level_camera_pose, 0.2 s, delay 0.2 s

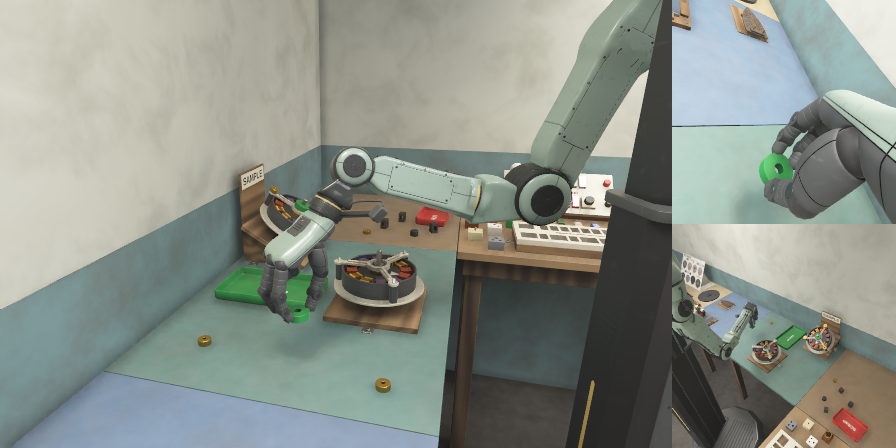R -69 400 734, -1 100 0, -84 -1 -54, 28, tips 21 33 148, 32 83 150, 5 78 149, -14 52 68. Base. Camera 512, 0 32 95, 100 0 0
R483600433499600500416499446028t500500500i500500500m500500500r500500500 B500500500

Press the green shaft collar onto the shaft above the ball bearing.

R498592453500600500416500446013t507553472i495468488m502475488
